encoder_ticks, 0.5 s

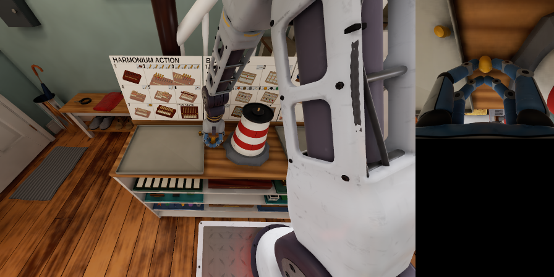R joints -22 33 120 0 28 111, 722 174 32, -1 0 -100, 0 -100 0, 19, tips 19 -16 146, 18 19 146, -18 4 146, -18 -8 146. Torso joints 404. Base. Camera 292 191 552, 66 1 -76, 2 -100 0
1802,2422,3410,2052,2364,3315,19,19,-16,146,18,19,146,-18,4,146,-18,-8,146,404,0,0,2048

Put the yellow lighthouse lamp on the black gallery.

1803,2297,3379,2050,2520,3316,4,19,-8,143,18,8,142,-18,-7,141,-18,3,141,404,0,0,2048
